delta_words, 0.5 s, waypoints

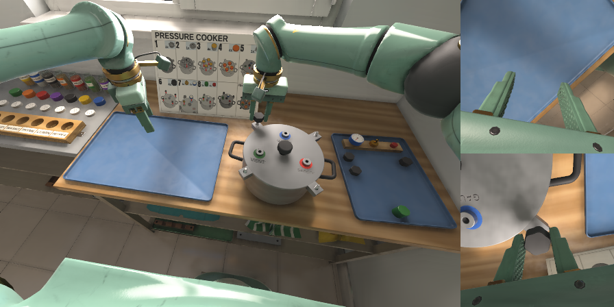R 88 382 417, -2 100 -1, -99 -2 11, 32. L -222 343 362, 1 100 1, 31 1 -95, 56. Base. Head 8 54. Camera 1317, 0 81 59, 100 0 0

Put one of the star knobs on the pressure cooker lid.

R down 8 close 32 L right 0 B500500500
